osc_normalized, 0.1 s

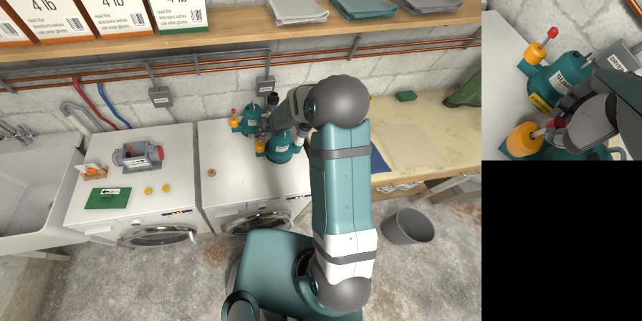R 598 248 173, 3 -2 -100, 90 43 2, 14, tips 15 32 124, 22 61 125, 4 62 125. Base. Head 15 58. Camera 7 191 879, 51 14 -85, 26 -97 0

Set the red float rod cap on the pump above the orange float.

[0.000, 0.000, 0.000, 0.000, 0.000, 0.000, 1.00, 0.000, 0.000, 0.000, 0.000, 0.000, 0.000, 0.000, 0.000, 0.000, 0.000, 0.000, 0.000, 0.000, 0.000]
